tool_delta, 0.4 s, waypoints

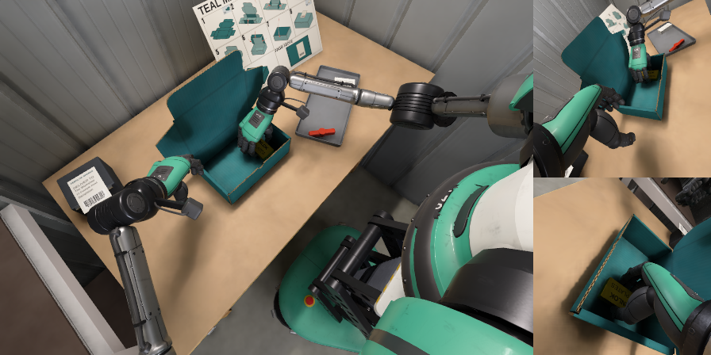R -27 681 427, 5 100 6, -71 8 -70, 41, tips 15 17 124, 21 74 126, 4 74 125, -12 73 122, -28 90 109. L -170 543 235, 12 99 8, -11 10 -99, 60, tips 15 -10 124, 21 -84 125, 4 -84 125, -12 -85 122, -27 -87 109. Base. Camera 1504, -1 90 43, 100 1 0

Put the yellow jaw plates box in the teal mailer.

R500500500500500500502t500499500i500501500m500501500r500501500l500500500 L500500500500500500501t500500500i500500500m500500500r500499500l500500500 B500500500
